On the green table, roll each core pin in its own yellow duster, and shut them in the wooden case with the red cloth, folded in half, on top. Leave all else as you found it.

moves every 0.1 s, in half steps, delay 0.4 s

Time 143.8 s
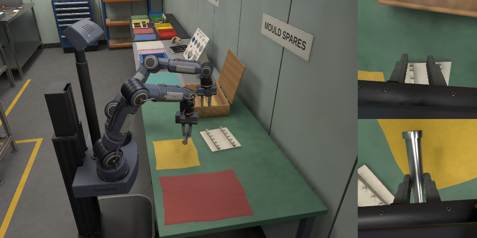C531 R505718568500600500401500516021e452631518 L534709630500600500599500515031e457648646

R497496508 B500496500
R497496507 B500497500
B500497500
R498496500
hold
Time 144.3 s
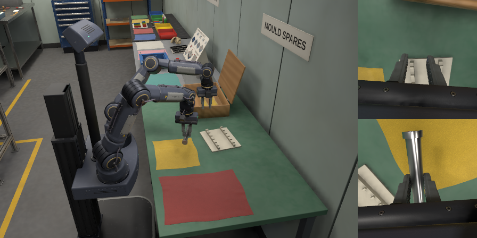C531 R505718568500600500401500516021e453631516 L535709627500600500599500515031e458648642

hold
hold
R487502496500496500500 L479502493
R477508491500490500500 L460504486
R463516485500484500500 L436508477
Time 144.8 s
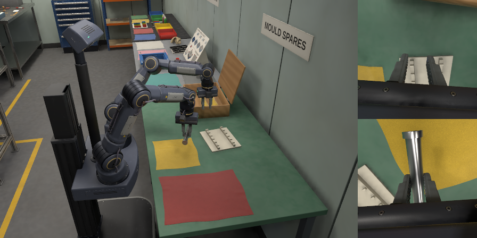C531 R505718567500600500401500516021e453631515 L535709626500600500599500515031e458648642

R457520482500482500500 L423510473
R453524481500480500500 L415512470
R453524483500480500500 L415512470
R453526483500480500500 L415512468
R455526482500480500500 L415512468
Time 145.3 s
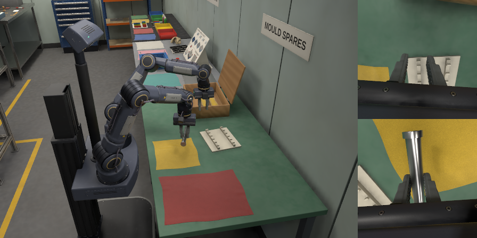C531 R500721566500600500400500508021e451630513 L526711623500600500599500515031e449641644

R457528484500482500500 L415512468
R464530487500486500500 L417512472
R470534490500492502500 L417512470
R479532493 L415512470
R485524494 L415512470
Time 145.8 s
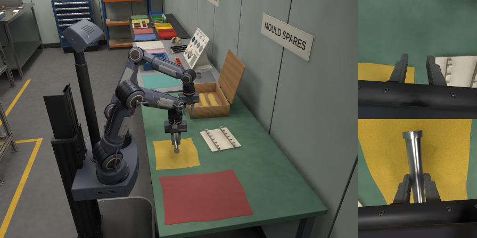C531 R489728561500600500401500490021e447628508 L505715615500600500599500515031e434633645

R489516495 L417512472
R494512499 L425510472
R498512500 L434510477
R500508500 L451508483
R500504498 L464504487
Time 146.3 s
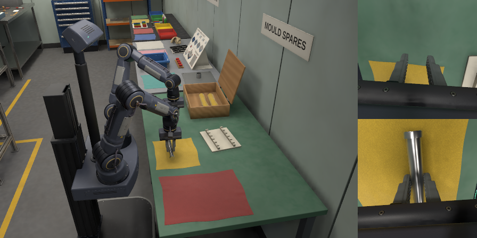C531 R483737559500600500401500485021e448629509 L483718607500600500599500515031e420629644

L479502493
L492500497
hold
hold
R498504500502500500512
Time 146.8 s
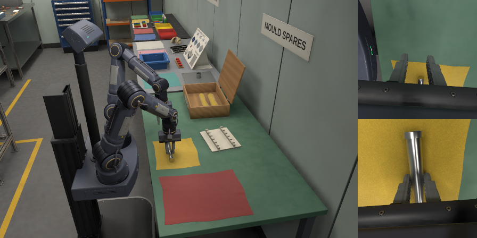C531 R483739559500600499401500485021e450629510 L470720602500600500599500515031e413627643

hold
hold
hold
R498496498
R498484498
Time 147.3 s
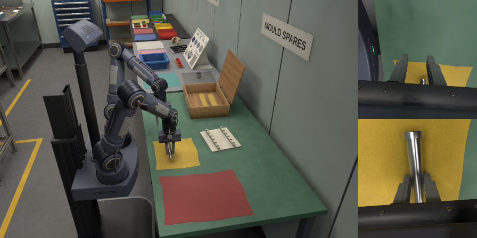C531 R483739559500600500401500485027e450629510 L470721602500600500599500515031e413627643

R498470498
R495458497
R492456489 L497500496
R482468474 L496504484
R474486459 L493510469
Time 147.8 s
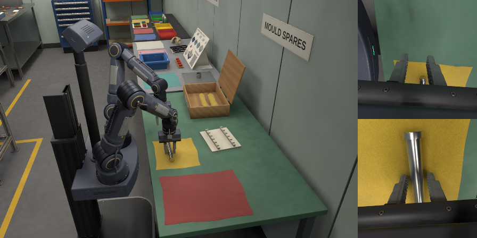C531 R483737559500600500401500485033e448629509 L470721602500600500599500515031e413627643

R469498450 L491518449
R466502446 L489524435
R469504452 L488528431
R474502459 L488526433
R479502469 L489524439
